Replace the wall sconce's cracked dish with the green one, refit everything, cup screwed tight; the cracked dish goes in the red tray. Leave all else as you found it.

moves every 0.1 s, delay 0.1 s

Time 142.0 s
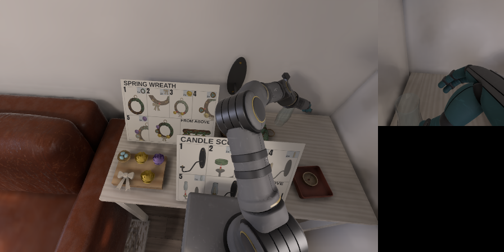C555 R616644379527580554589501455060t512503604i518575605m503576605e530576312

R508523517501500499500
R509525519
R509526519
R510525518
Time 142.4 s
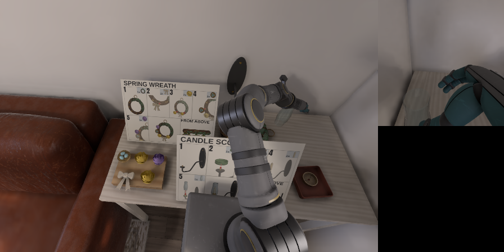C555 R618651384528579555589500455060t512503604i518575605m503576605e532583316

R508522515
R507517511
R504510507
hold
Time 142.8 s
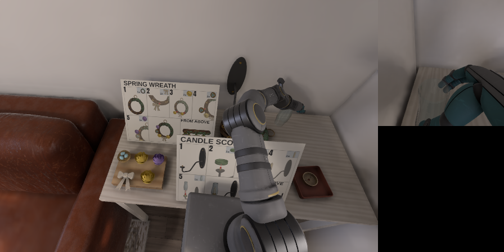C555 R621659390528579555589500455060t512503604i518575605m503576605e537592320

hold
Rt500505500i500496500m500497500
Rt500507500i500493500m500495500
Rm500495500
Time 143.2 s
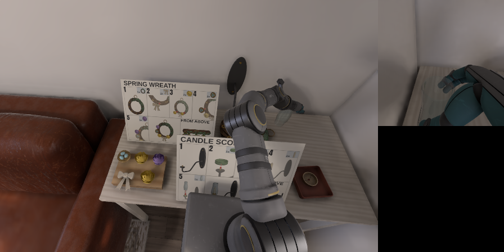C555 R622660391528579555589500455056t513505604i518573605m503574605e538593320

Rt500506500i500494500m500495500
Rt500505500i500495500m500495500
Rt500504500i500495500m500495500
Rt500504500i500495500m500495500
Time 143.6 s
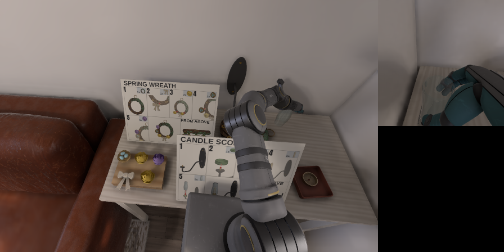C555 R622660391528579555589500455041t513512604i517565605m504567605e538593320

Rt500499500i500495500m500495500
Ri500501500m500495500
Rt500503500i500499500m500499500
Rt501510499i500497499
Rt501515498i500492499m500498499
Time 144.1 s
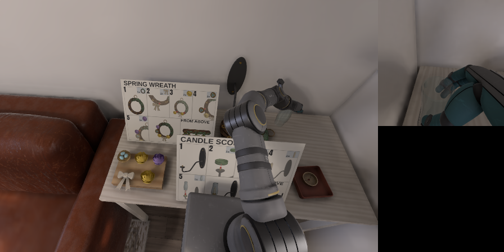C555 R622660391528579555589500455040t513511604i518563605m504564606e538593320

Rt501515498i500492499m500496499
Ri500491499m500494498
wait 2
R501485499500497500500
R500468499500495500500
R498451499500490500500
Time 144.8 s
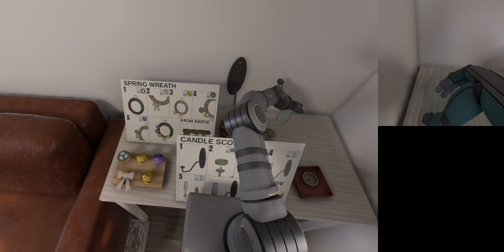C555 R622659391527579555590500456037t513513604i518563605m503564605e538592320

R496443498499487500500
R493439496499484501500
R490439494499483501500
R486440493500482500500
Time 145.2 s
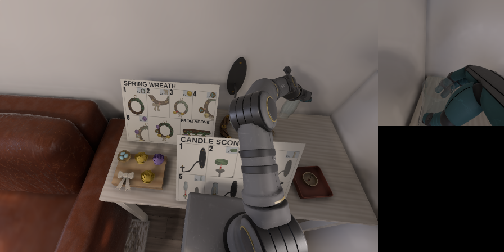C555 R620640390518579558595500470037t513513604i518562605m503564605e538576313

R481442492500481500500
R477444490500480500500
R473447489499479500500
R469450488499479500500
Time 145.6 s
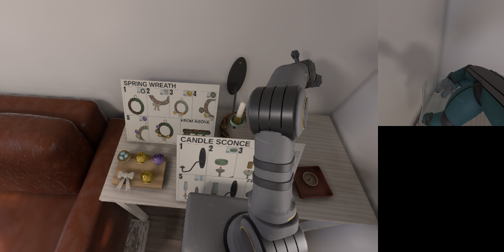C555 R613618388504579561600500494037t513513604i518562605m503564605e541558298

R464453487499478501500
R460457485499477501500
R457461483499476500500
R454466483499475500500
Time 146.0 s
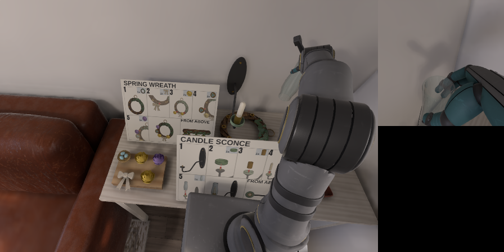C555 R599601383487580559598500521037t513513604i518562605m503564605e545547280

R451470482499474501500
R449475482499472501500
R447480481499471501500
R446485481499468500500
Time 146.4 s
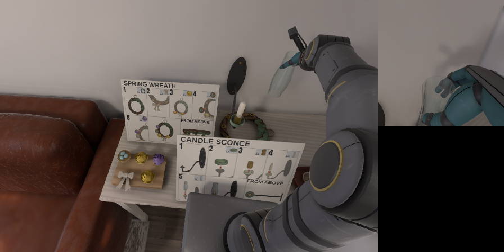C555 R581590376470580551586500552037t513513604i518562605m503564605e548544263

R446490482499465500500
R451497484499462500500
R459504488499462501500
R473506493499467501500
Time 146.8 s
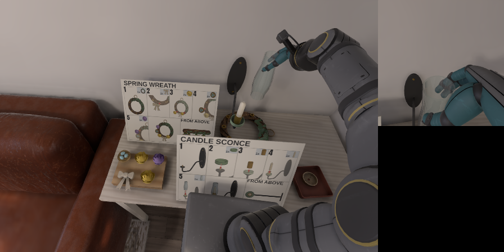C555 R561586368452581533556499583037t513513604i518562605m503564605e550544255

R486506498500475501500
R495504500500485501500
R499502501
hold
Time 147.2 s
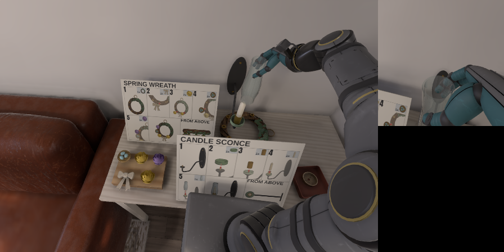C555 R554588366444581515525500597037t513513604i518562605m503564605e550544259

hold
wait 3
R501500501
hold
hold
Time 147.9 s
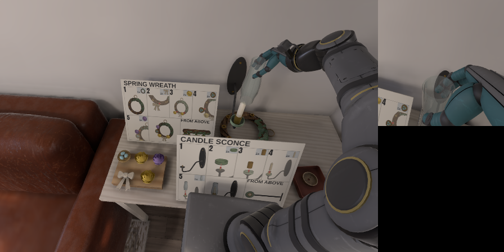C555 R554588366443581514524500597037t513513604i518562605m503564605e550544260

hold
R500505499501500502500
R500512499503500503500
R500522499
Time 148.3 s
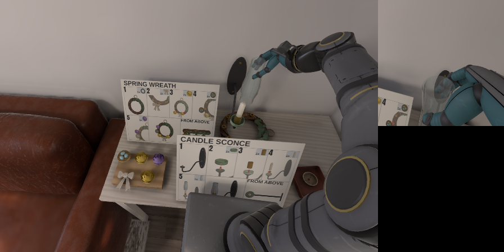C555 R553589366442580515524500597037t513513604i518562605m503564605e550544260

R501528500
R501533500500500501500
R501534500
R501534500
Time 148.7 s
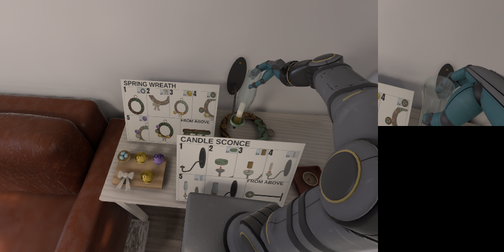C555 R553600366440579516524498597037t513513604i518562605m503564605e549544262

R501533500
R501531500
R501527500
R500520501
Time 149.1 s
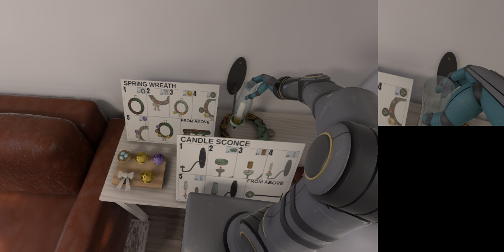C555 R554612365440579516524498597037t513513604i518562605m503564605e547544267

R500515501
R501508500
hold
hold
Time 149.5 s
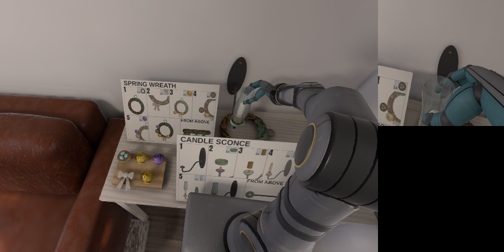C555 R554617366440579516524498597037t513513604i518562605m503564605e546545271

hold
hold
R499499501
R498500501
R498501501
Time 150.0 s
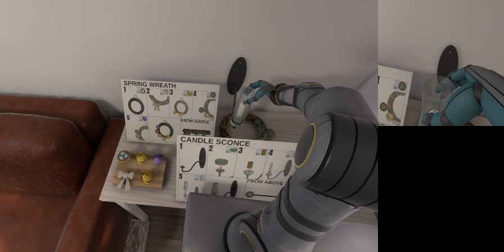C555 R553617366440579516524498597037t513513604i518562605m503564605e545545271

R499503500t501514498i499491498m501495500
R500503500
R501503500
R501503500
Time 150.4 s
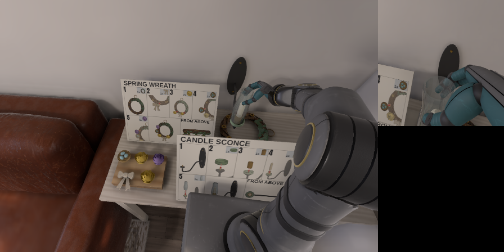C555 R553618366440579516524498597037t513513604i518562605m504564606e545545272

R501504500
R500505500
R500499500
hold
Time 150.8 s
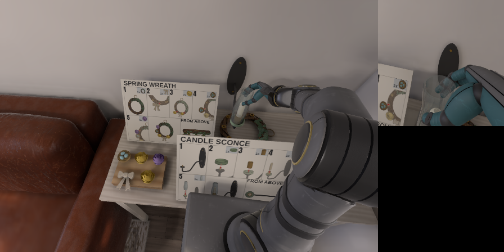C555 R553619366440578516524498597037t514514604i518563605m504564606e545545273

hold
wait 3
R501499501
R501497501
R501495501
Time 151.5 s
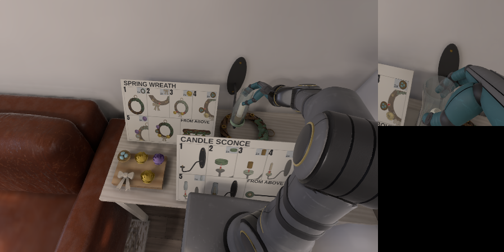C555 R553618366440579516524498597037t513513604i518563605m504564606e545545272

R503496501
R505498501
R505501501
R503502500
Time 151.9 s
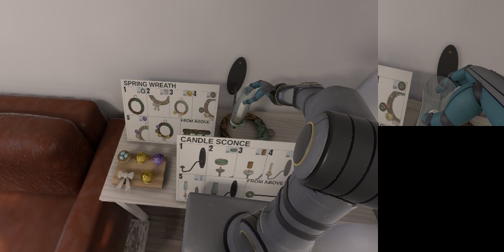C555 R554617366440579516524498597037t513513604i517563605m504564606e545545272

R501503500
R501504500
R501504500
R501504500
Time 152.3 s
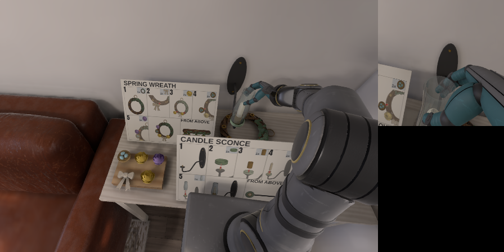C555 R554619366440579516524498597037t513513604i517562605m504564606e545545273

R500505500
R500499501
hold
hold
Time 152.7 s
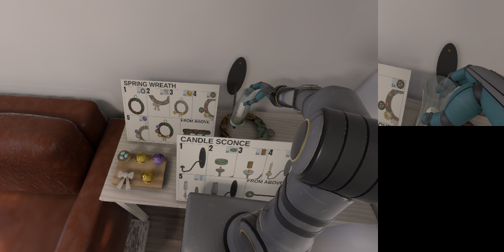C555 R554619366440579516524498597037t513513604i518562605m504564606e545545274

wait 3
R500499500
R500497500
R499495500500500499500
R497496499500500495500
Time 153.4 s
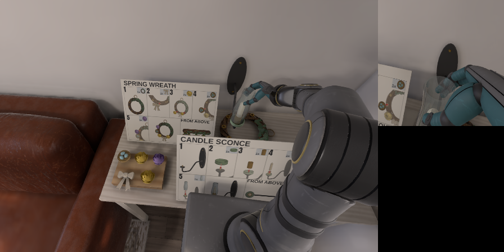C555 R554618366440579516524498597037t513513604i517562605m504564606e545545273

R496498499500500494500
R497500499500500495500
R499502500
R501503500
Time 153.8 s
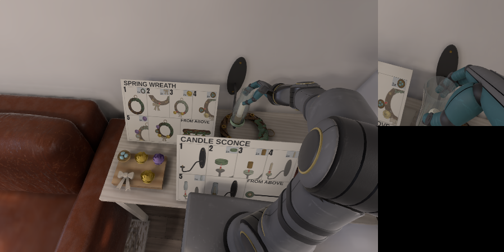C555 R553618365446582516524497597037t513513604i517562605m504564606e546544270

R501504500
R501504500
R500504500
R500504501
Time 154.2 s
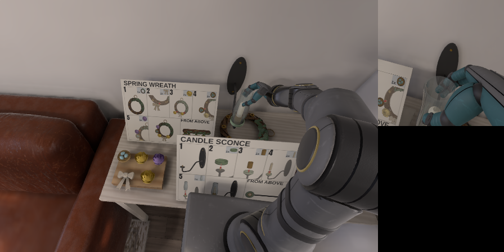C555 R553620365446582516524497597037t513513604i517562605m504564606e546545270

R500505501
R501505500
R501504500m499495498
R501503500
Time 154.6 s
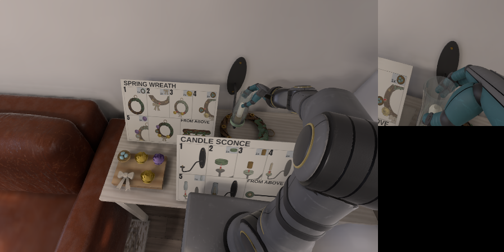C555 R553621365445582516524497597037t513513604i517562605m504564606e545545272

R500503500
R500499500
hold
hold
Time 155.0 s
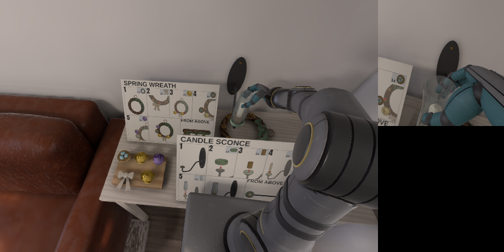C555 R553621365445582516524497597037t513513604i517562605m503564605e545545272

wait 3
Rt500508499i500495499m500497499
Rt500501500i500499500m500499500
Rt500499500i500501500m500501500
Rt500499500i500502500m500502500
Rt500498500i500502500m500503500
Rt500498500i500502500m500503500
Rt500495500i500507500m500506500
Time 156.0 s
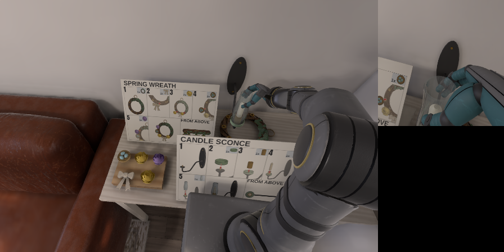C555 R553621365446582516524497597042t513511604i517565605m503566605e545545272

hold
hold
Rt500499500
hold
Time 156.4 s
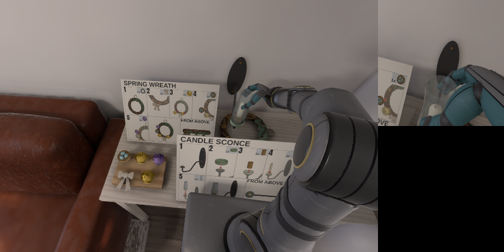C555 R553621365446582516524497597053t513506605i517572605m503572605e545545272

hold
R507490499t500497500i500504500m501504500
R514479496
R521470494t500497500
R523466493m500501500
R524463494
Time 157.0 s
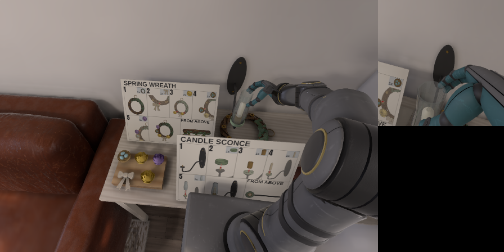C555 R557615364446582516524497597059t513504605i517575605m504575605e547544268

R522462494
R520462495
R518463495
R514469496
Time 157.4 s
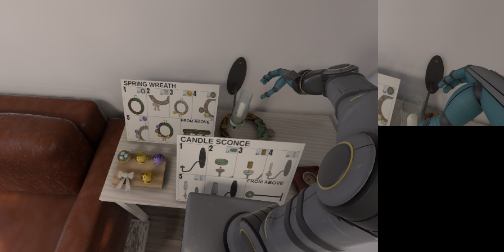C555 R565601362446582516524497597060t513503605i517575605m504576605e549544263

R510476497
R506487499
R503494500
R501499501
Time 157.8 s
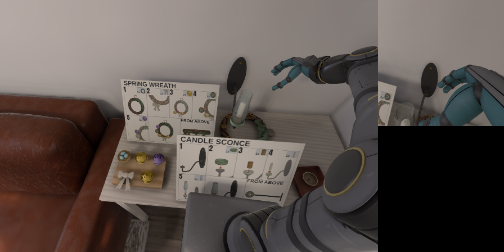C555 R569592360446582516524497597060t513503605i517575605m504576605e550544261

hold
hold
hold
hold
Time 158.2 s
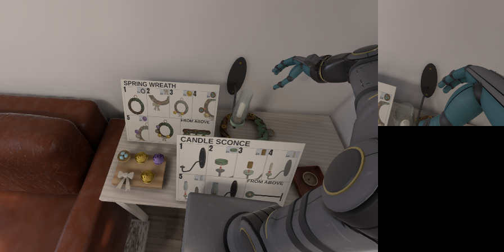C555 R569592361446582516524497597060t513503605i517575605m504576605e550544262

hold
hold
hold
hold
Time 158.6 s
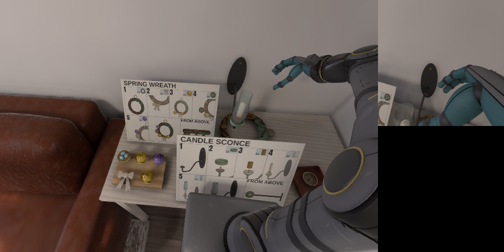C555 R569592361446582516524497597060t513503605i517575605m504576605e550544262

done
